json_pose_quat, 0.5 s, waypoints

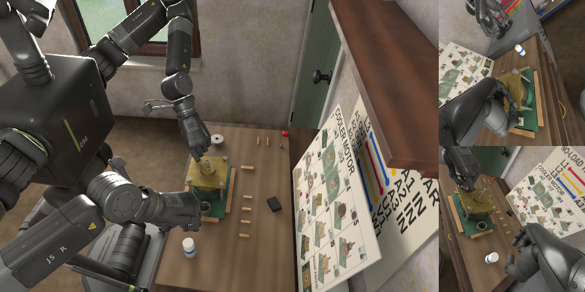R 395 -214 164, -1 0 -100, 82 58 -1, 9, tips 17 30 106, 18 65 108, 6 43 74, -10 40 66, -21 39 59. L 365 50 106, 11 6 -99, -48 88 0, 3, tips 17 -34 106, 18 -58 108, 7 -45 63, -10 -43 56, -22 -42 51. Base. Camera 546 -529 744, -13 70 -70, 99 15 -3
{"right": {"position": [0.395, -0.214, 0.164], "rotation": [0.002, -0.461, -0.888, 0.003], "gripper": 0.009, "thumb": [0.017, 0.030, 0.106], "index": [0.018, 0.065, 0.108], "middle": [0.006, 0.043, 0.074], "ring": [-0.010, 0.040, 0.066], "little": [-0.021, 0.039, 0.059]}, "left": {"position": [0.365, 0.050, 0.106], "rotation": [0.061, -0.248, 0.967, 0.017], "gripper": 0.003, "thumb": [0.017, -0.034, 0.106], "index": [0.018, -0.058, 0.108], "middle": [0.007, -0.045, 0.063], "ring": [-0.010, -0.043, 0.056], "little": [-0.022, -0.042, 0.051]}, "base": [0.000, 0.000, 0.000]}

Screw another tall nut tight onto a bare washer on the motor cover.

{"right": {"position": [0.394, -0.214, 0.164], "rotation": [0.001, -0.461, -0.888, 0.003], "ring": [-0.010, 0.040, 0.065]}, "left": {"position": [0.363, 0.048, 0.104], "rotation": [0.061, -0.056, 0.997, 0.005], "gripper": 0.000, "thumb": [0.019, -0.040, 0.103], "index": [0.020, -0.049, 0.104], "ring": [-0.010, -0.043, 0.055], "little": [-0.021, -0.041, 0.052]}}
